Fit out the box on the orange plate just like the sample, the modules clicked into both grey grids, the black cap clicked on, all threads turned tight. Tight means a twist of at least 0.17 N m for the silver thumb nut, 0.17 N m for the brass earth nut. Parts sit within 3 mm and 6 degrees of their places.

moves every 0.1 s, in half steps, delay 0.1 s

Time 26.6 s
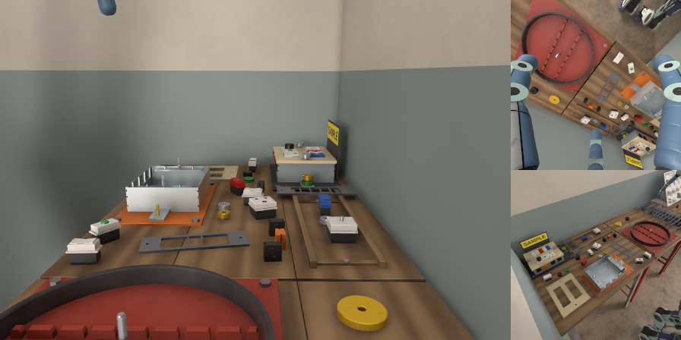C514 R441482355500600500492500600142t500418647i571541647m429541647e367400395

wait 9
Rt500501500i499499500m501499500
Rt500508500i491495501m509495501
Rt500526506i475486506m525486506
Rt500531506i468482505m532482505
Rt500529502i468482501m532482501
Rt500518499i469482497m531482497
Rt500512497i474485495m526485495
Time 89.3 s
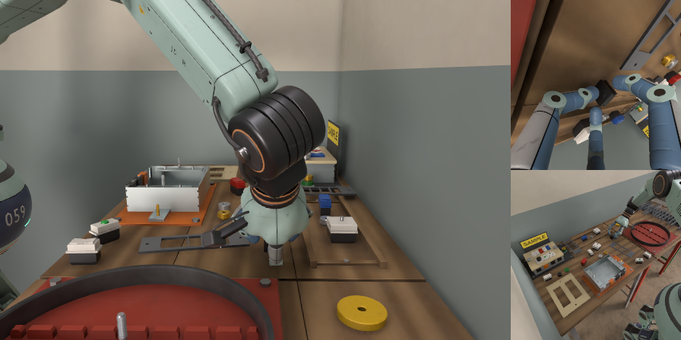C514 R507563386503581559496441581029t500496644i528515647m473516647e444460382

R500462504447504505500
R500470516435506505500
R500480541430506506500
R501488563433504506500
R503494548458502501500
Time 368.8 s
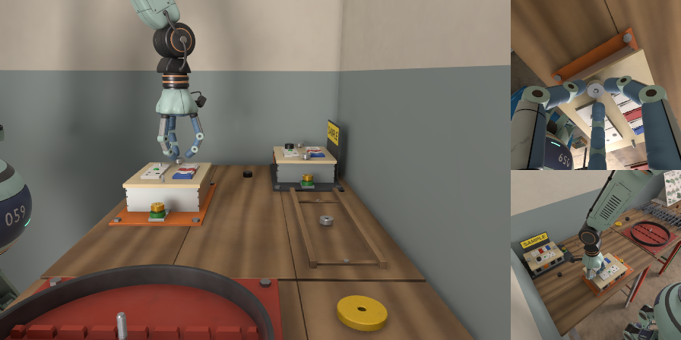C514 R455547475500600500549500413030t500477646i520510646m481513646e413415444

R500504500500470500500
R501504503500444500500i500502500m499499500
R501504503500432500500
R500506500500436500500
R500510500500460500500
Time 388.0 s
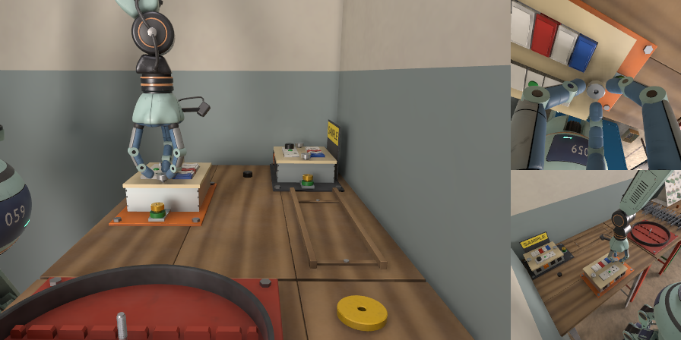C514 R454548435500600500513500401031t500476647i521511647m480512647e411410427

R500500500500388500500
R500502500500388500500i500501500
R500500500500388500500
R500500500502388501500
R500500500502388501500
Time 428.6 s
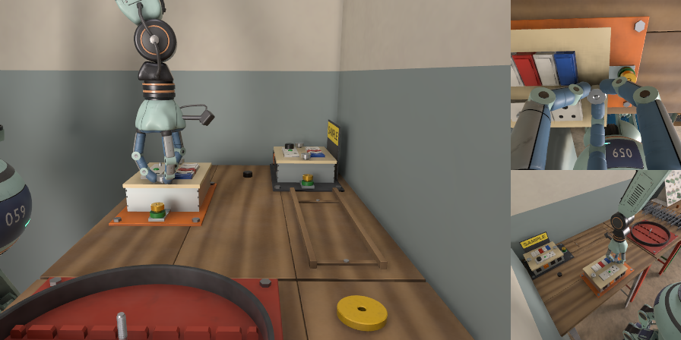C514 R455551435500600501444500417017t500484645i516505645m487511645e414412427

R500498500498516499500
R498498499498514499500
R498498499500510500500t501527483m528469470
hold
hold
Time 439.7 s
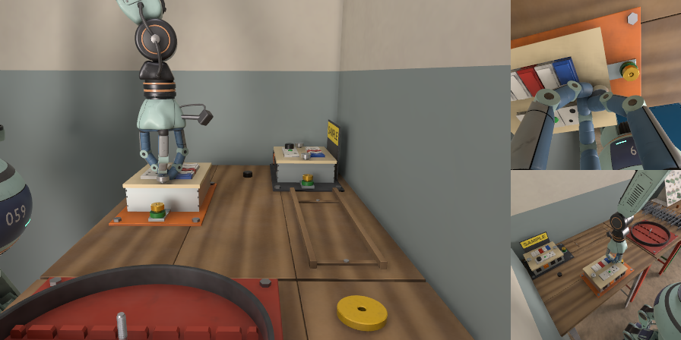C514 R455550436500600501431501428009t500483647i496500636m484498645e413411427

Rt500502497i527512514m503507501
Rt500504496i530513514m504505500
R501502498t500505497i533514515m505505500
Rt500505497i536515515
Ri536516513m504502499
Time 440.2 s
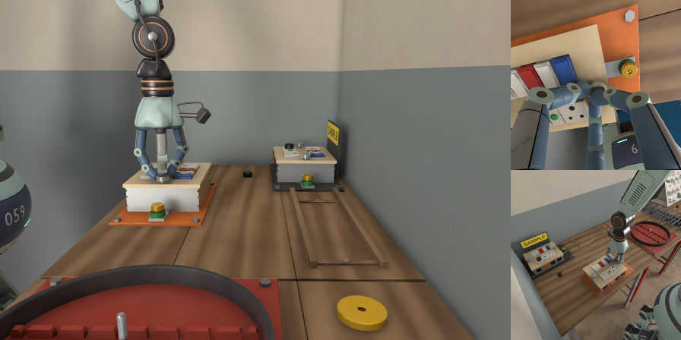C514 R455549436501600501430501429008t500485644i503502640m485510647e412411427

Rt500500502i537517513m503500499
Rt500498504i539518513m503499499
R503510495t500489504i548525510m494503499
R503508495t500488502i552527509m492503499
R503506495t500491500i553528506m492502499
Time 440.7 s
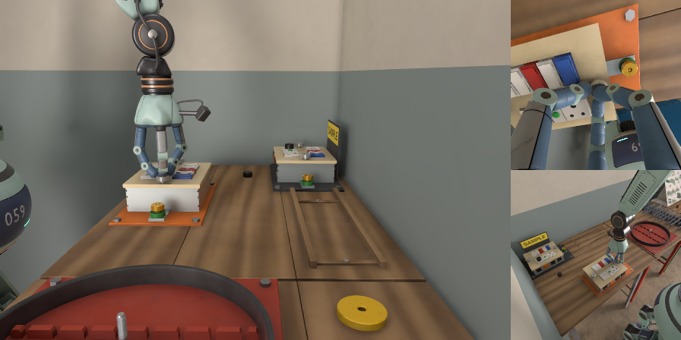C514 R455548436501600501430501429018t500481647i512506643m485512646e411410427

R502500497t500497500i547525504m495500500
R501490498i496499499
Ri471486498
Ri469484498
Ri481490497
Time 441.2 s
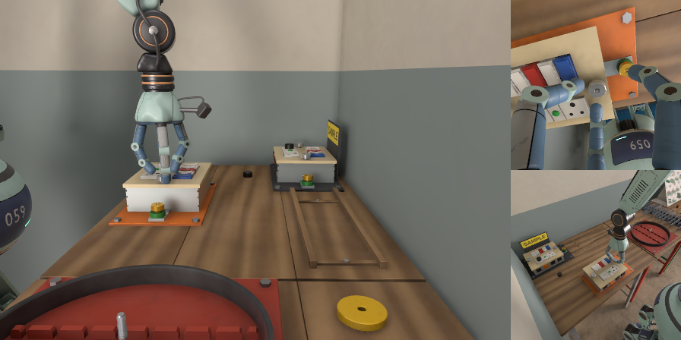C514 R455547435500600501430501429043t500475647i534519649m479512646e410410427

hold
R506494510t500499500i498499499m498501501
R517482530500496500500
R532478553500492500500
R545484571500490500500
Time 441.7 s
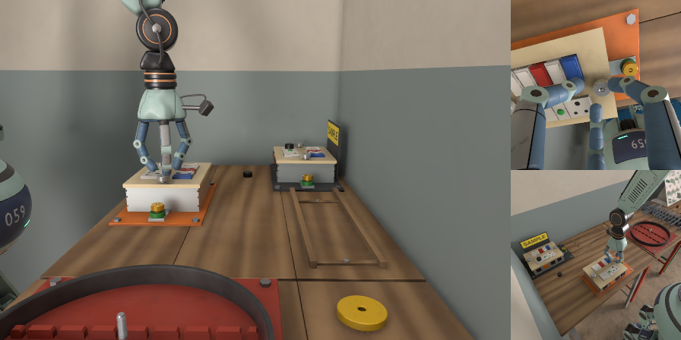C514 R457544440500600500432501427036t500474647i523512647m477513647e410410429

R550492583500490500500
R554496588500490500500
R553498590502488501500
R553500590503488499500
R552500587501490498500
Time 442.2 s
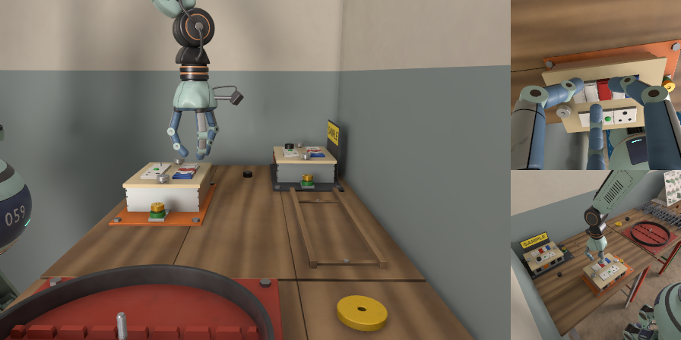C514 R471542463500600500440500420036t500474647i523513647m477513647e418417440

R552500587500490500500
R552502587500490500500
R551506589501488498500
R552514587503488499500
R552522587503488499500
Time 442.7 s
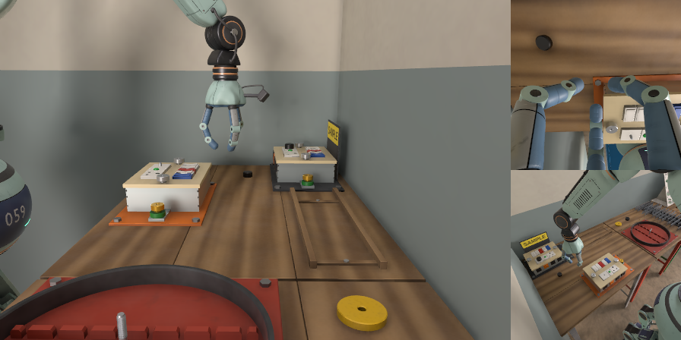C514 R485543487500600500448500415036t500474647i523513647m477513647e427430452

R548534578501490498500
R538548563501490498500
R526558547500492500500
R514560524500494500500
R507548508501496498500
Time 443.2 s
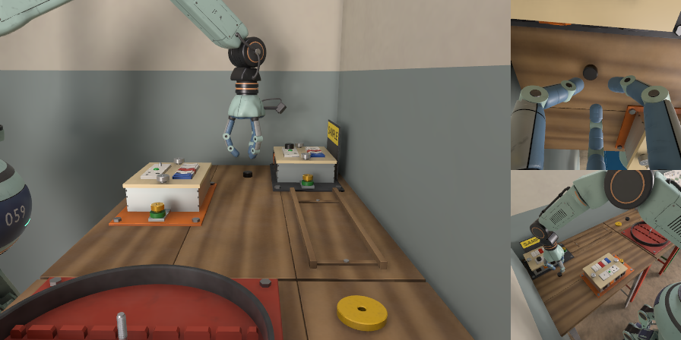C514 R495555504499600499456499410036t500474647i523513647m477513647e435447463

R502524501
hold
hold
hold
R497510501
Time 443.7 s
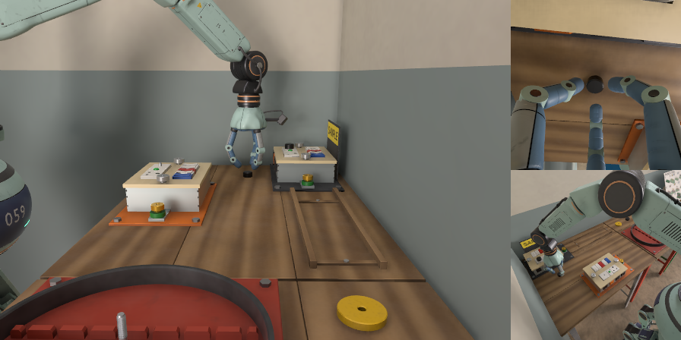C514 R496559504500600500457500410036t500474647i523513647m477513647e436449463

R495518502
R496522503
R499522502
R500520500
R500516500
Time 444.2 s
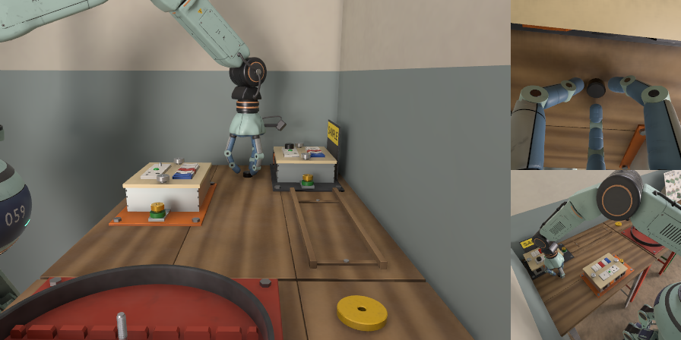C514 R495564505500600500457500410036t500474647i523513647m477513647e437452464

R500510500
hold
Rt500499500
Ri500501500
Rt500507500i494497500m506496500
Rt500513500i489494500m511493500
Ri489494500m511493500
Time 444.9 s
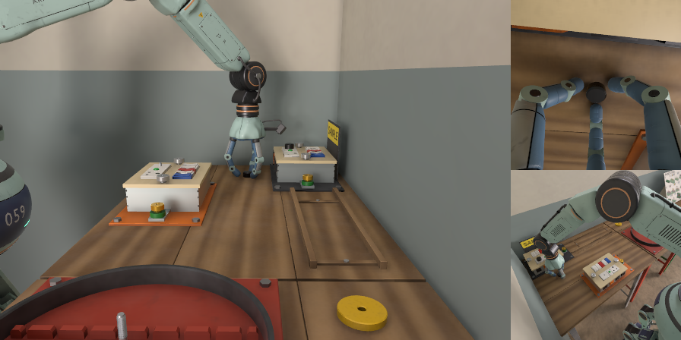C514 R495566505500600500457500410031t500478647i521512647m479512647e437452464

Rt500506497i492496496m508495496
Rt500510494i486492491m514492491
Rt500515491i480489487m520489487
Rt500514493i481489489m518490490
Rm517491490
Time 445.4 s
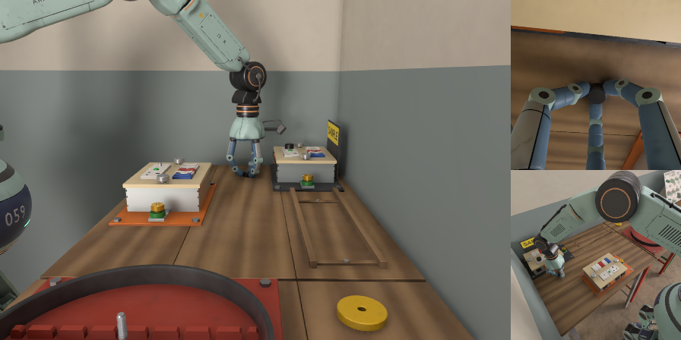C514 R495566505500600500457500410020t500483646i516509646m484509646e437452464

hold
hold
R499476497
R494448494
R477428480
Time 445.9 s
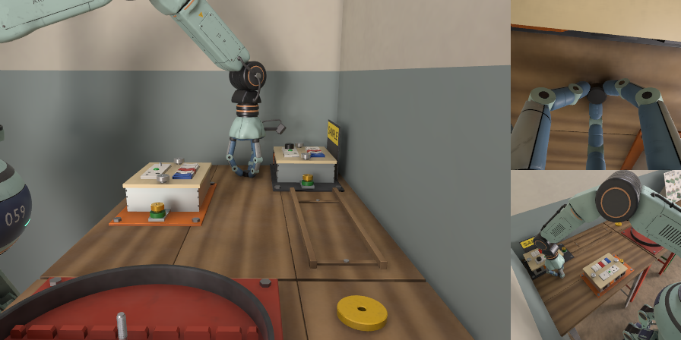C514 R495562504500600500457500410020t500483646i516509646m484509646e436449463

R456426464
R440438448
R430454440
R424466434
R421474432
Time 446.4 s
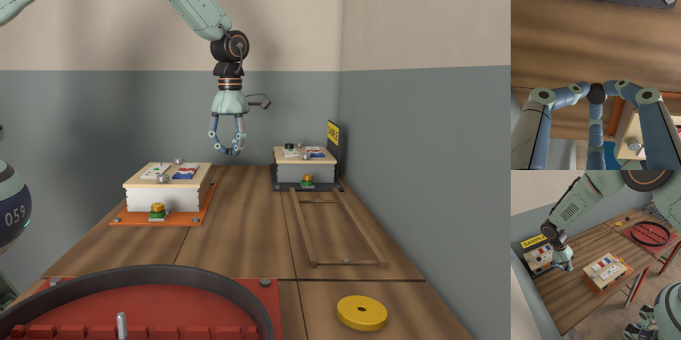C514 R481546492501600500457501410020t500483646i516509646m484509646e424427453

R421482432
R421486432i482488489
R421490432
R423492433
R430496440
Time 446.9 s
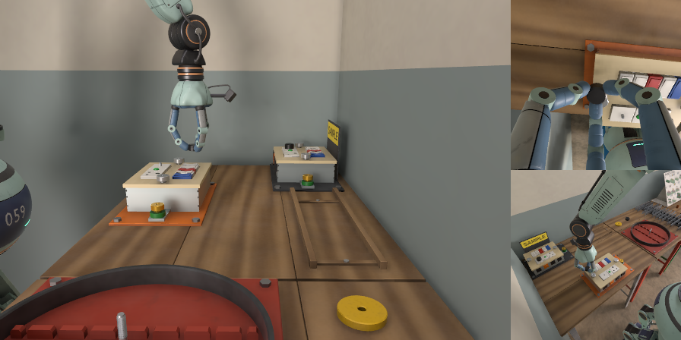C514 R459542474501600500457501410020t500483646i517509646m485509646e410413442

R441500450
R458508465
R475516479
R489514491
hold
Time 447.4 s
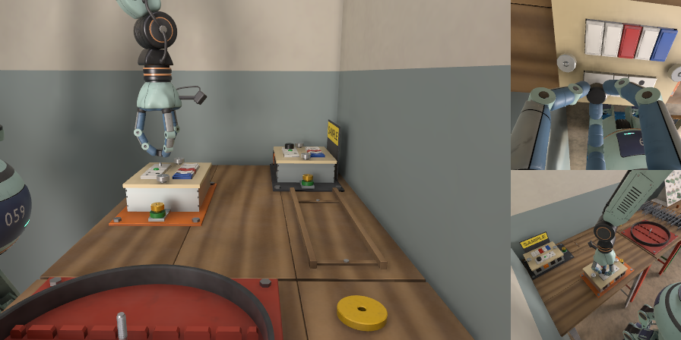C514 R447544464500600500457500410020t500483646i517509646m485509646e406409438

hold
Rm516492492
hold
R498506499502500501500
R496512500
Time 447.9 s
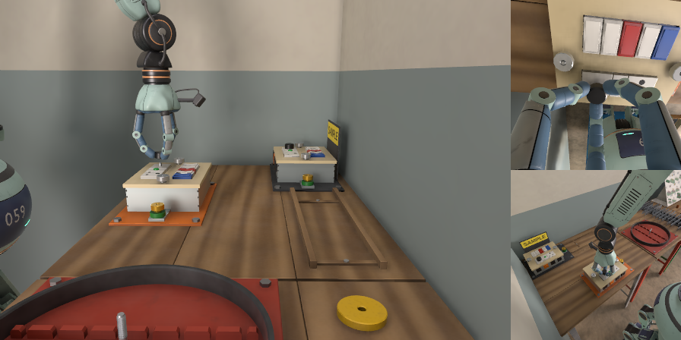C514 R447545464500600500457500410020t500483646i517509646m485509646e407410438

R497508501501500498500
hold
R500500500
hold
hold
R500502500
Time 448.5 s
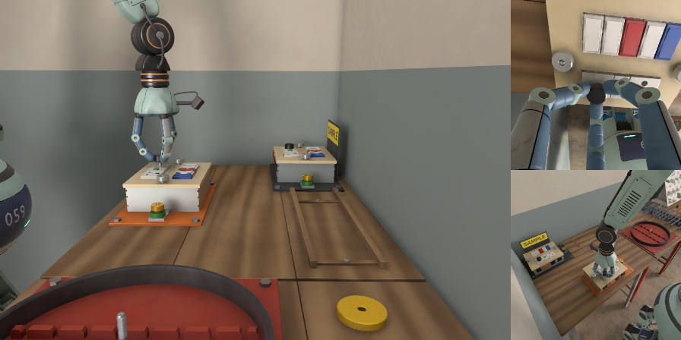C514 R447546464501600501457501410020t500483646i517509646m485509646e407410438

R500504500499500502500m516490491
R500506500
R502508501
R500510500
R500508500
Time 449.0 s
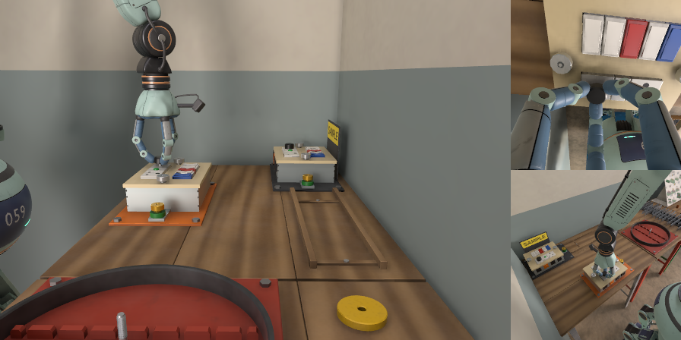C514 R447548464500600501457500410020t500483646i517509646m484509646e409411439

hold
R500502500
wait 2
Rt500511495i486491492m512493494
Rt500504498i495497497m504498498
Rt500499500i501500500m499500500
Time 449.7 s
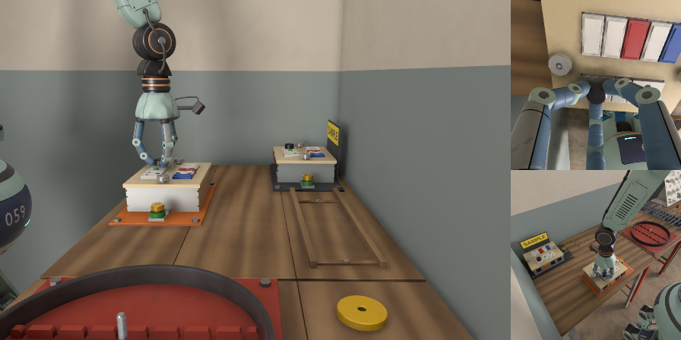C514 R447549464500600500457500410021t500483646i517509646m484509646e409411439

Rt500497500i503501500m497501500
Rt500495500i504502500m496502500
Rt500491500i507504500m493504500
Rt500493500i505504500m495504500
Ri502502500
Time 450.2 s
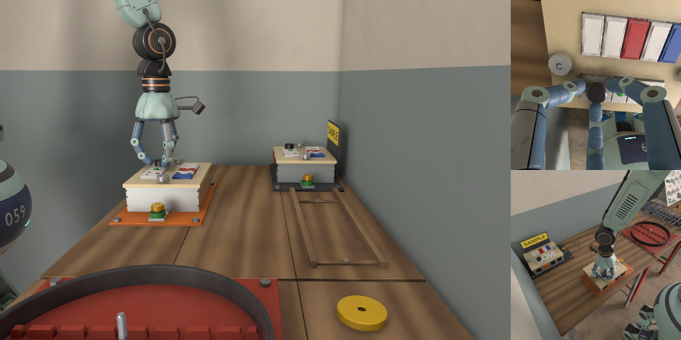C514 R447548464500600500457500410037t500474646i524513646m478513646e409411439

Ri500501500
R500498500
R500492500
R500480500
R499474497
R501480498
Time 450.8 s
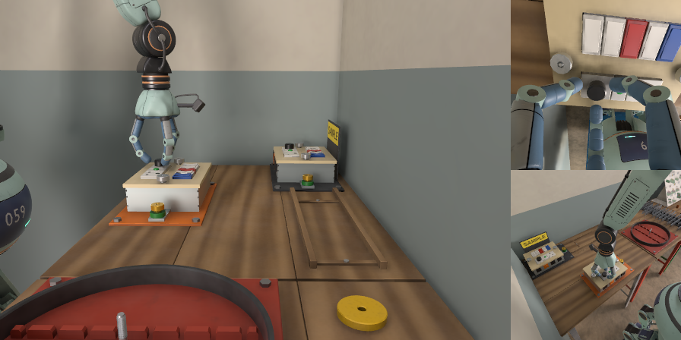C514 R447546464500600500457500410039t500473646i524514646m477514646e406409438

hold
hold
hold
Rt500519500i486492501m513492501
hold
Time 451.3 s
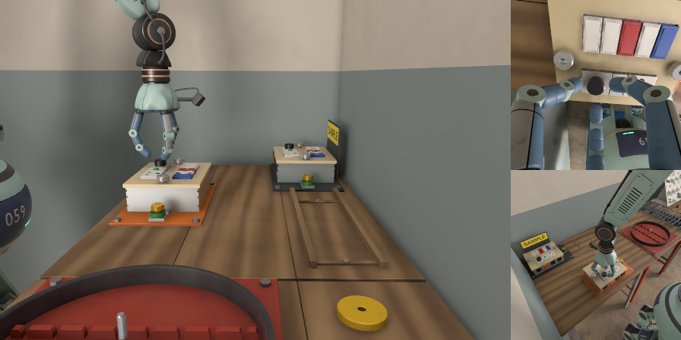C514 R447544463500600500457500410038t500473646i523514647m477514646e406409438

Ri485492500m514491500
Rm509495499
Rt500502500
hold
Ri499499499
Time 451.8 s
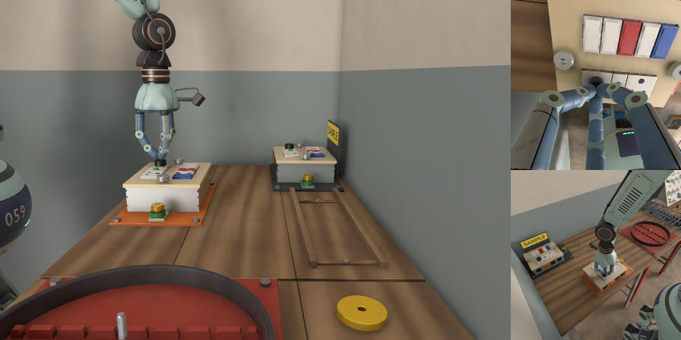C514 R447544463500600500457500410001t500492647i507505647m492505647e406409438

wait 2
R500506500
R500512500
R500516500
R498520499
R498526499m501499500
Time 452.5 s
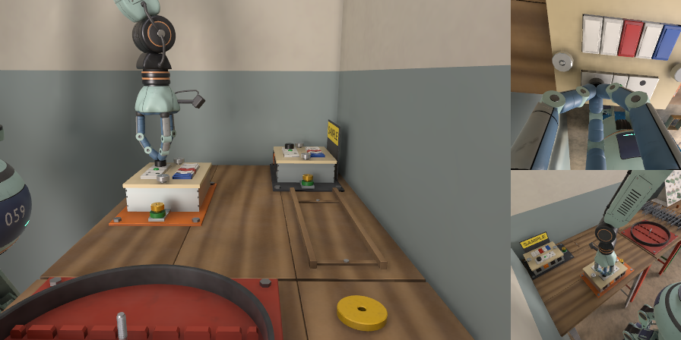C514 R447545463500600501457501410001t500492646i507504646m493504646e407410438

R500532500i499499500
hold
Ri499498501m502498501
Rt500500501i499497501m502497501
hold
R500528500i499500500m501500500
R502510501t500501500i500501500m500501500
R502486501t500499500i501501500m499501500
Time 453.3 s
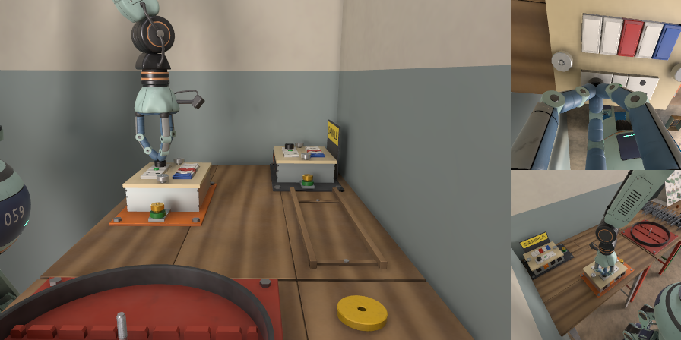C514 R447545463500600501457501410000t500492647i507504647m493504647e407410438

R507452499t500496500i503502500m497502500
R510424499t500486500i511506500m489506500
R516416500t500475500i522512500m479512500
R521420500t500468500i528516500m472516500
R523430499
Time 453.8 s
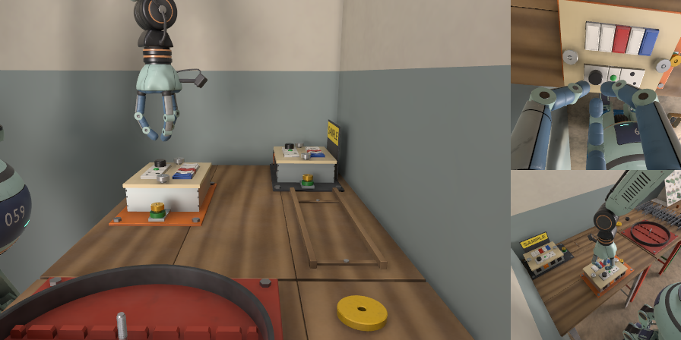C514 R450529463500600501457501410035t500473647i521513647m479513647e396404432

R522444498500500500500i513507500
R512470500
R504490500
hold
Rm499500500
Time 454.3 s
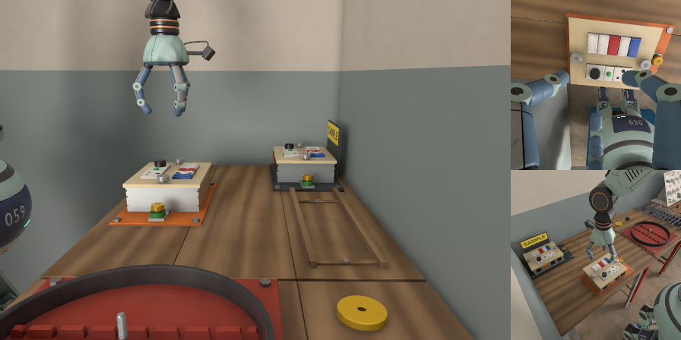C514 R453520463500600501457501410074t500455647i539522647m462522647e393403430

hold
hold
hold
hold
hold
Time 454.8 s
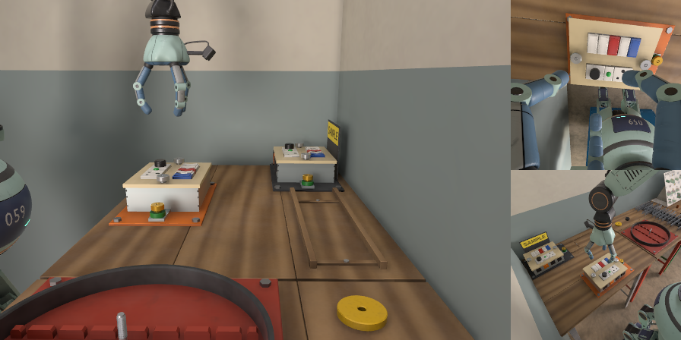C514 R453520463500600501457501410074t500455647i539522647m461522647e393403430

hold
hold
hold
hold
hold
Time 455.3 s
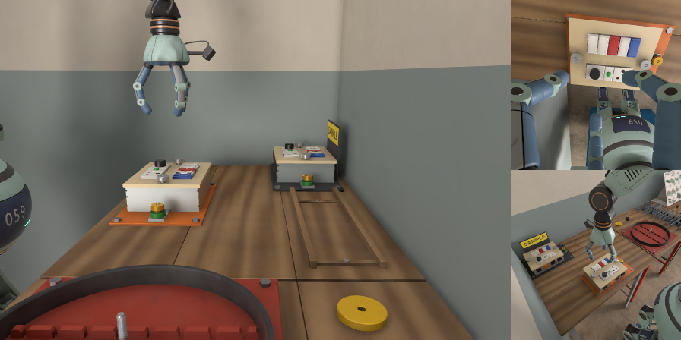C514 R453520463500600501457501410074t500455647i539522647m461522647e393403430

done
